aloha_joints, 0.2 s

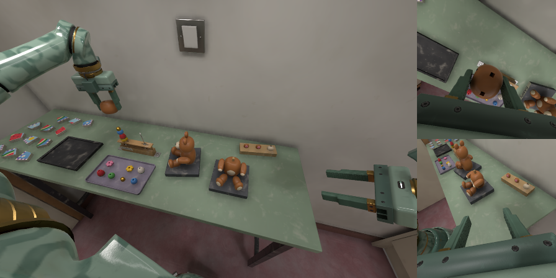R joints 69 67 -64 118 -82 55 -59, 466 -154 158, 15 81 -57, 98 -18 0, 63. L joints 111 82 -91 83 -133 123 -14, 444 577 188, 0 1 -100, 48 -87 -1, 53. Torso joints 258. Base. Head 26 45. Camera 173 36 495, 64 31 -71, 44 -90 0
[1.943, 1.439, -1.583, 1.444, -2.325, 2.151, -0.237, 0.48, 1.207, 1.163, -1.109, 2.062, -1.430, 0.967, -1.035, 0.57, 0.258, 0.000, 0.000, 0.000, 0.453, 0.784]

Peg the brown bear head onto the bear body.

[2.033, 1.379, -1.632, 1.542, -2.320, 2.285, 0.031, 0.39, 1.205, 1.163, -1.110, 2.060, -1.429, 0.966, -1.038, 0.57, 0.259, 0.000, 0.000, 0.000, 0.452, 0.784]
